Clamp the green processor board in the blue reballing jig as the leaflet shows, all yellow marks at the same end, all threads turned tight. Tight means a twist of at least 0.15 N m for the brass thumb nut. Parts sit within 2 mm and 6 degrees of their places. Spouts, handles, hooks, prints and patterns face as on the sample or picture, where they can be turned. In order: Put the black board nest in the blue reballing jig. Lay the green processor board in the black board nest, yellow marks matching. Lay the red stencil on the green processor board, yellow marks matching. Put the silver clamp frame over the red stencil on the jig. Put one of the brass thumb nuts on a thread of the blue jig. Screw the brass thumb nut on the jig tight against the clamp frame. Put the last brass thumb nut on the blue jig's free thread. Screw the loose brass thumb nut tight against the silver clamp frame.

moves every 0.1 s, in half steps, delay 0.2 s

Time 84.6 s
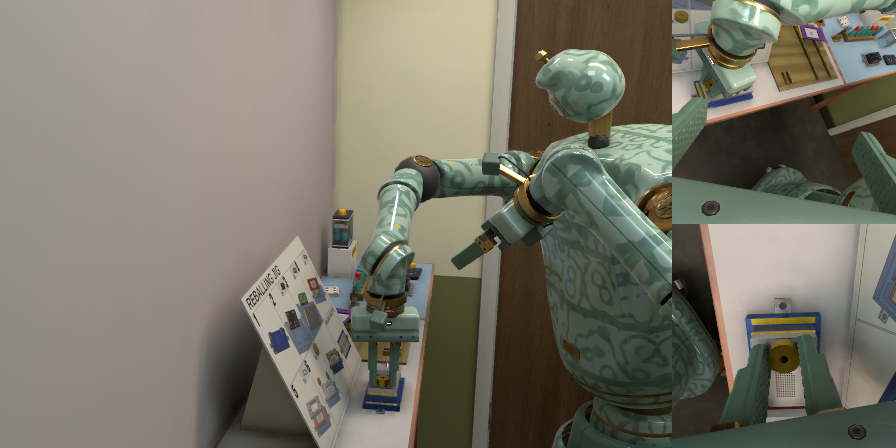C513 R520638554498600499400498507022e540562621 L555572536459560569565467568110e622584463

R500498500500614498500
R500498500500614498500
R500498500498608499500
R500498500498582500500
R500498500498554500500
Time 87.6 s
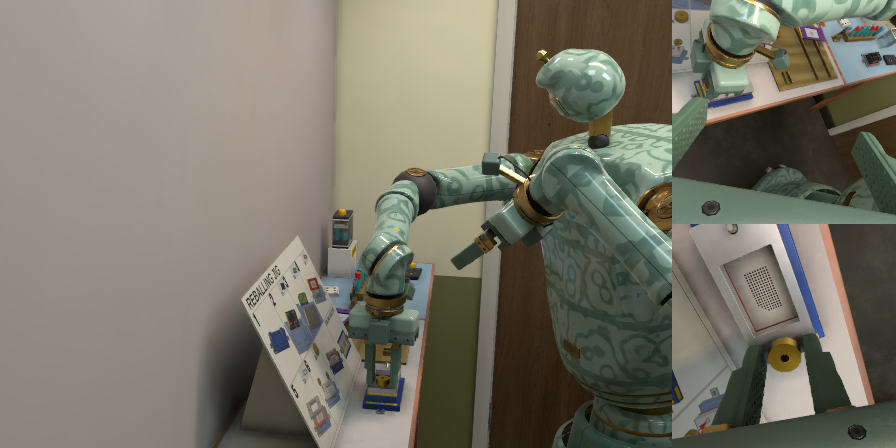C513 R520638554499600499595501470029e539569623 L555572536459560569565467568110e622584463

R500500502500476500500
R500500500500476500500
R502498500500472500500
R502498500500440500500
R500498502500404500500
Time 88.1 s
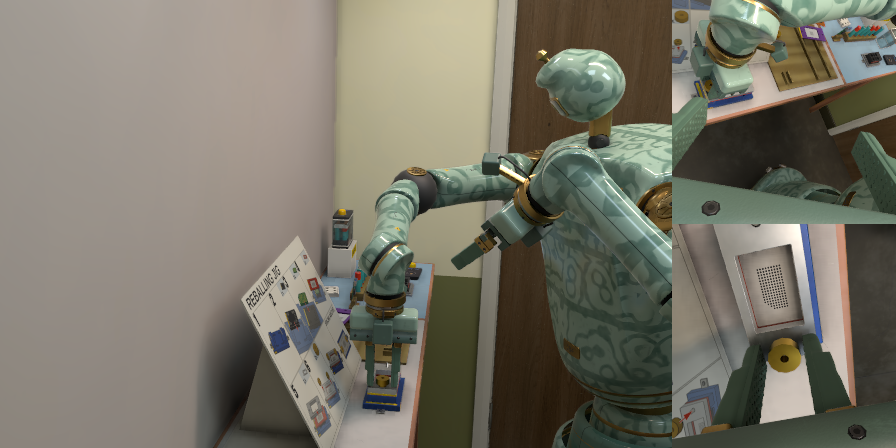C513 R520639554499600499599501489029e539568622 L555572536459560569565467568110e622584463

R500498502498390500500
R502500500499388502500
R502500500500386502500
R502498500500386500500
R500498502500386500500
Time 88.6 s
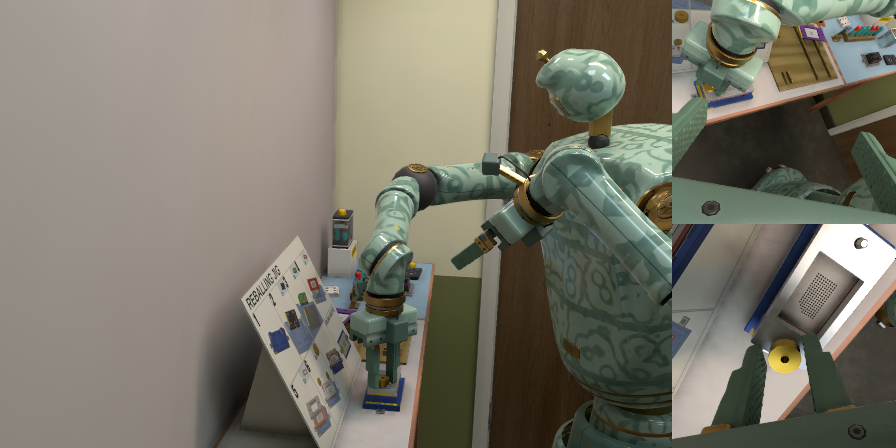C513 R520638554499600499574502567029e539566622 L555572536459560569565467568110e622584463

R500498502500392502500
R502498500500420502500
R502500500500448500500
R500500500500460500500
R500498502500464500500
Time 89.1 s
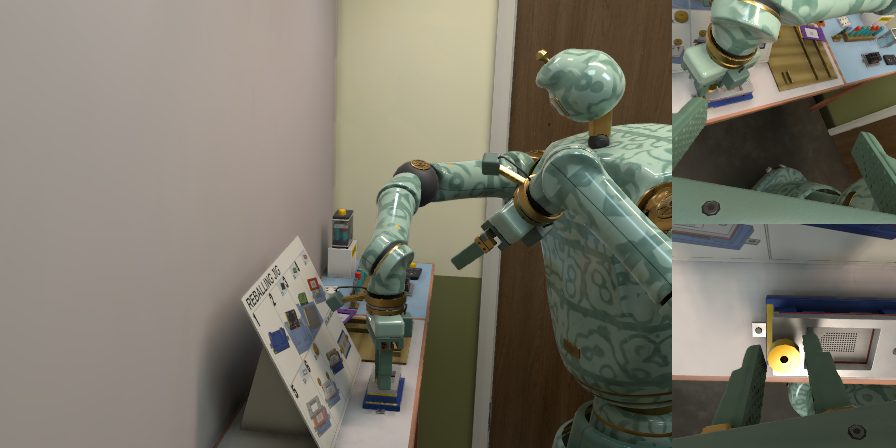C513 R520638554498600499486500599029e540564621 L555572536459560569565467568110e622584463

R500498502500464500500
R500498500500458500500
R500498500500430500500
R500500500500402500500
R502500501500390500500
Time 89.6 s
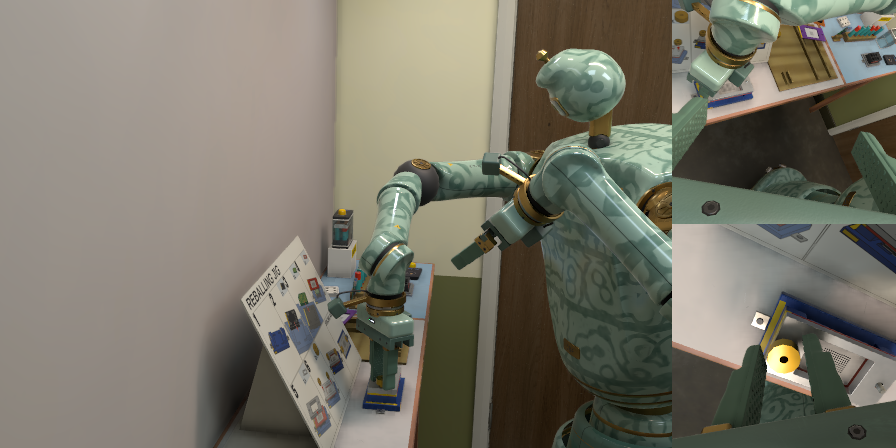C513 R520638554499600500450500586029e540564621 L555572536459560569565467568110e622584463

R502498501500388500500
R500498500500388500500
R500498500498388500500
R500498500498386500500
R500500502500386500500
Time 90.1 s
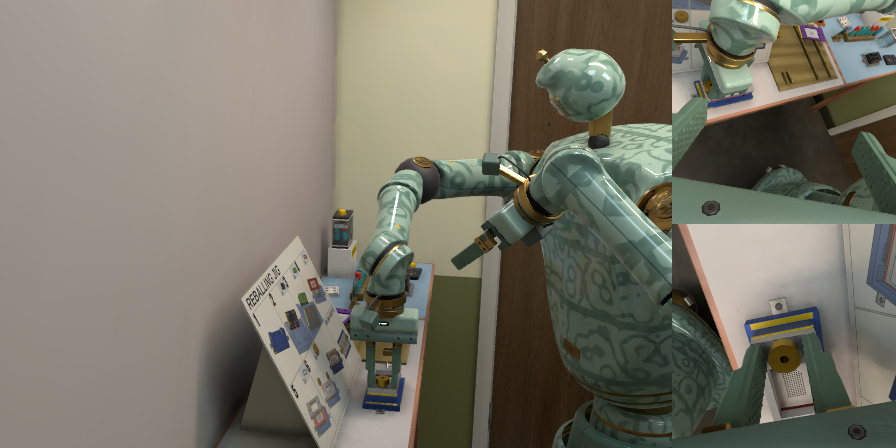C513 R520638554499600500400499504029e540563620 L555572536459560569565467568110e622584463

R502500501500386500500
R502498500500388500500
R500498500500388502500
R500500500500386502500
R502500501500386500500
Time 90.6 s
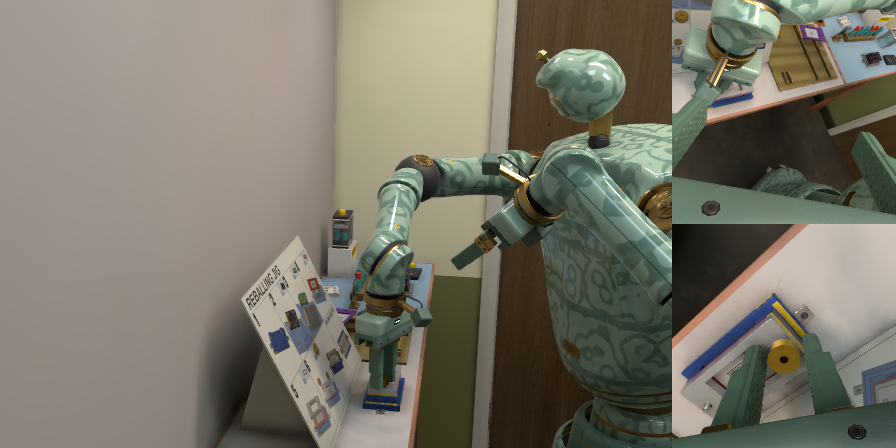C513 R520638554499600499450499414029e540562620 L555572536459560569565467568110e622584463

R502498501500390500500
R500498500500406500500
R500498500500426500490
R502498500500458500500
R500498500500484500500
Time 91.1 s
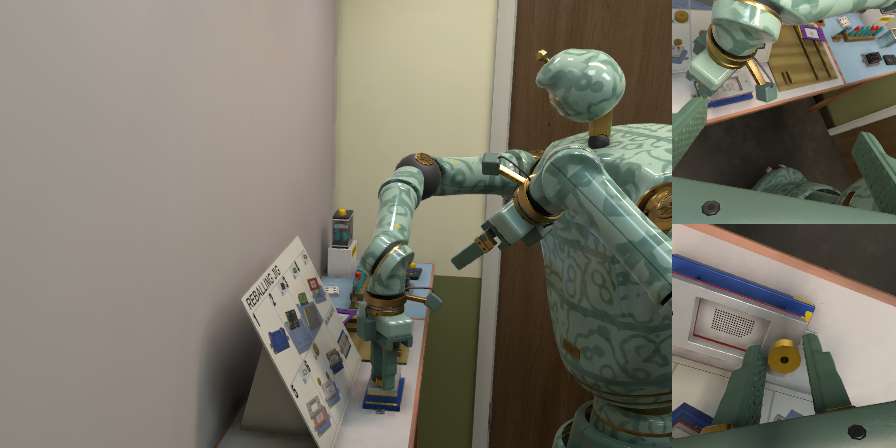C513 R520638554499600499548500412029e541561620 L555572536459560569565467568110e622584463

R500498500500496500500
hold
R500498500500500500496
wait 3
R500498500500528500500
R500498500500560500500
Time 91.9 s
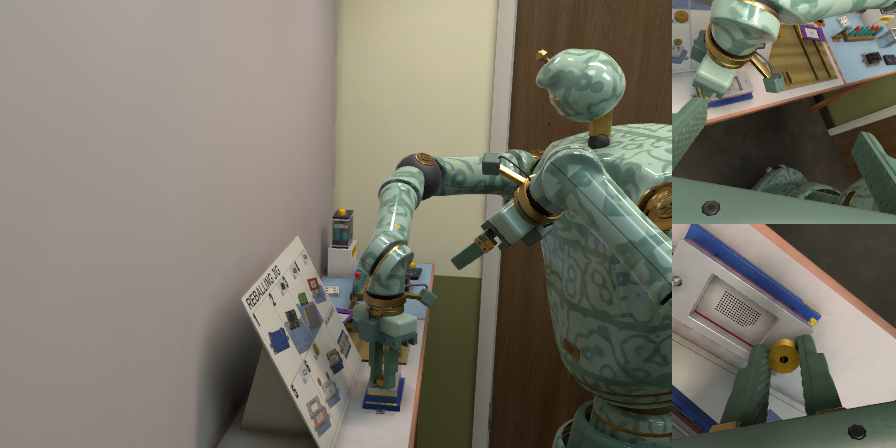C513 R520638554499600499564500423022e541561620 L555572536459560569565467568110e622584463

R500498500500586500500
R500498500500604500500
R500498500500612500500
R500498500500614500500
R500498500500614500500
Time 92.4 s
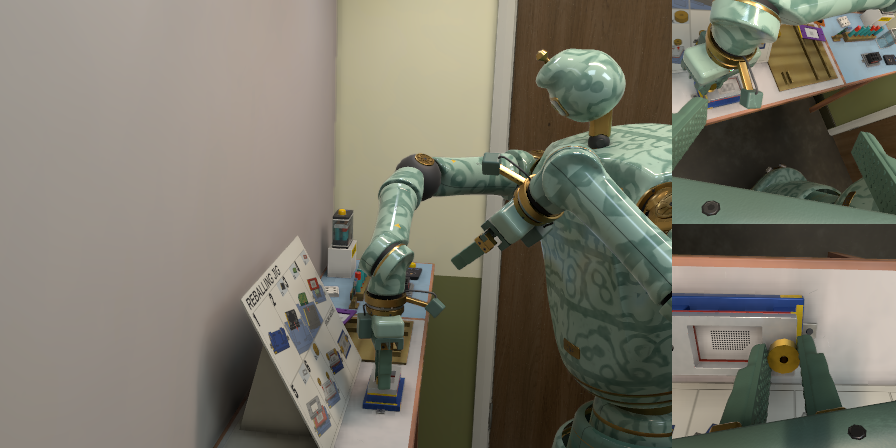C513 R520638554499600499498499400022e541561620 L555572536459560569565467568110e622584463

R500498500500614500500
R500498500500616500500
R500498500500614500500
R500498500500614500500
R500498500500614498500
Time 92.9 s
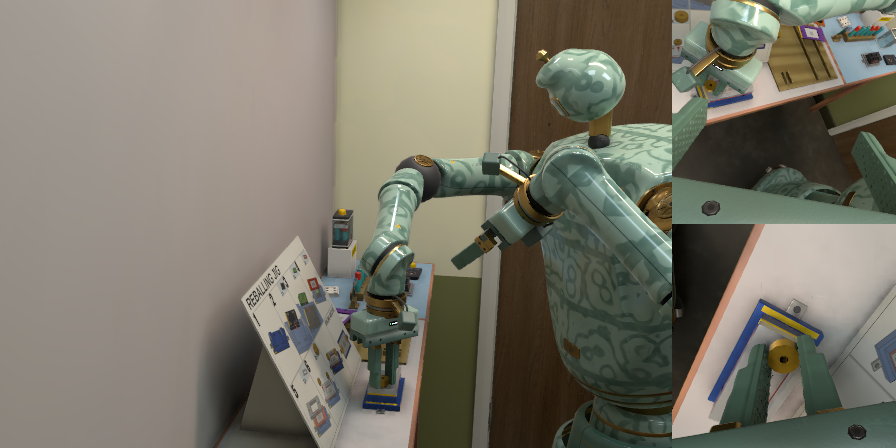C513 R520639554498600500411498455022e540562620 L555572536459560569565467568110e622584463

R500498500500614498500
R500498500500616500500
R500498500498614500500
R500498500498614500500
R500498500500614500500
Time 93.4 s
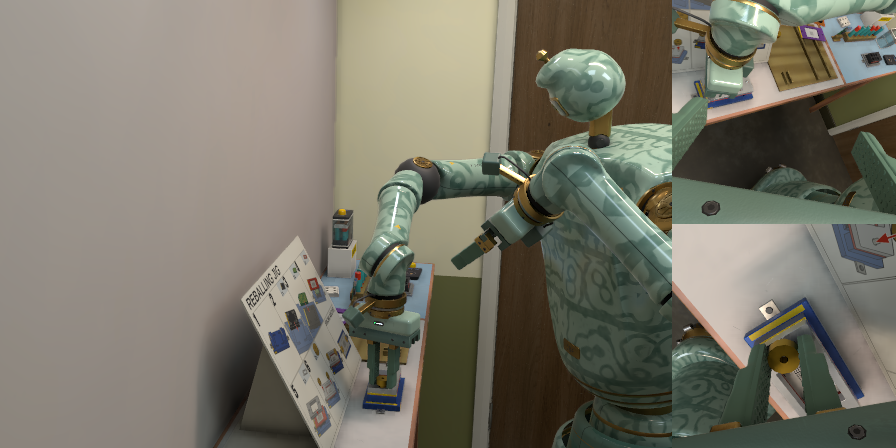C513 R520639554499600500418499557022e540563621 L555572536459560569565467568110e622584463

R500498500498614500500
R500498500498614500500
R500498500498606499500
R500498500498582500500
R500498500498554500500
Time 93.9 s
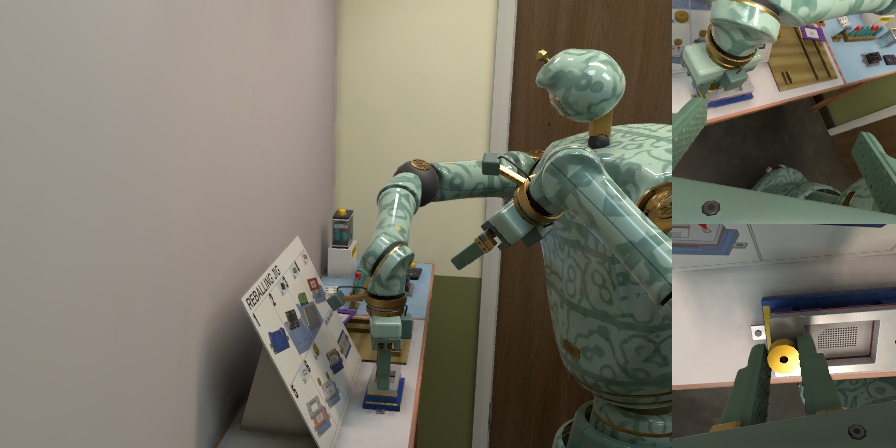C513 R520639554499600500512500599022e540564621 L555572536459560569565467568110e622584463

R500498500498540500500
R500498500498536500500
R500498500498538500500
R500498500498538500500
R500498500498536500500
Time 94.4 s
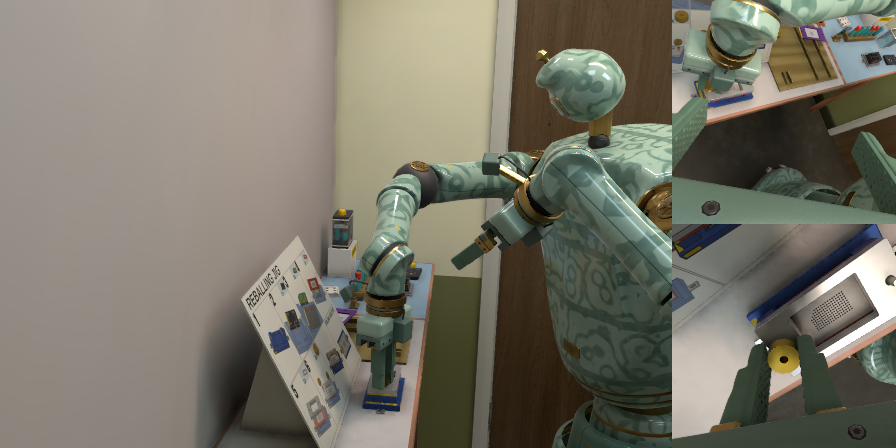C513 R520639554499600500557501582022e540565622 L555572536459560569565467568110e622584463

R500498500498536500500
R500498500498538500500
R500498500498538500500
R500498500498536500500
R500498500498542500500
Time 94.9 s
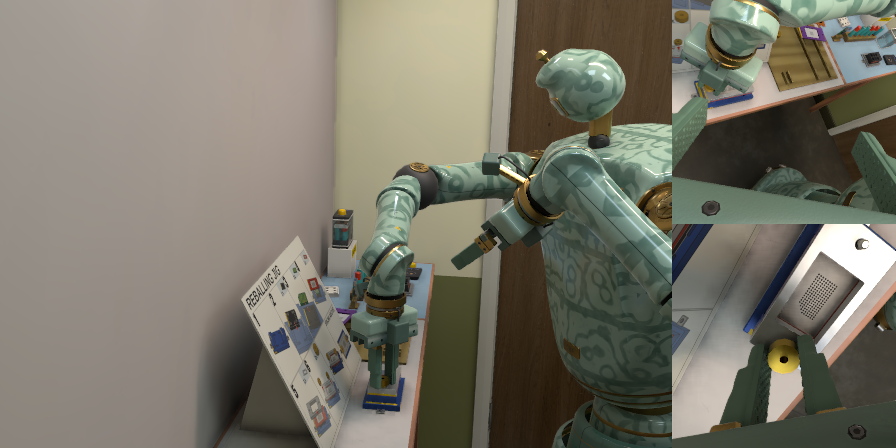C513 R520639554499600500582501557022e540566622 L555572536459560569565467568110e622584463

R500498500498570500500
R500498500498594500500
R500498500498590500500
R500498500498572500510
R500498500498542500507
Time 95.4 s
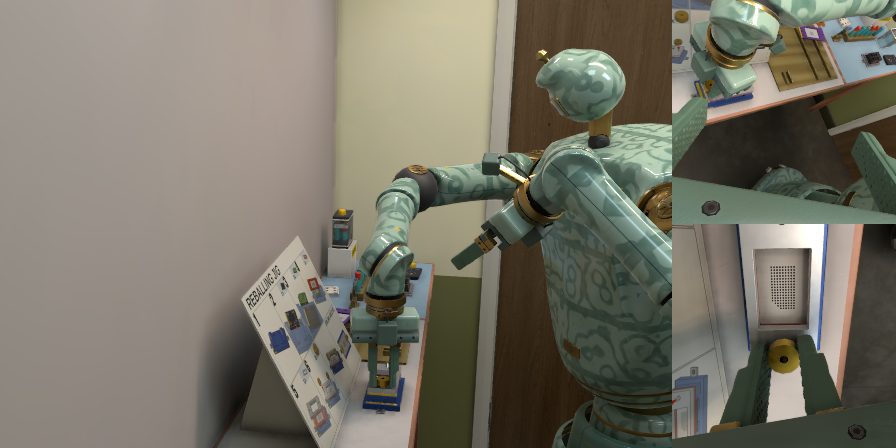C513 R520639554499600500600501497022e539567622 L555572536459560569565467568110e622584463

R502498500500514500500
R502500500500502500500
hold
R502498500500502500500
R500498500500498500500
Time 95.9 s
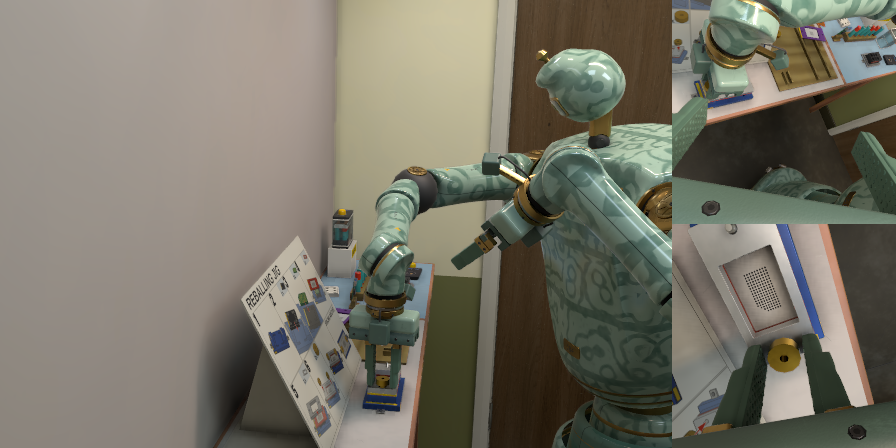C513 R520639554499600499596501470029e539568622 L555572536459560569565467568110e622584463

R500498500500472500500
R502500501500442500500
R502498501500416500500
R500498502500396502500
R500498500498388500500
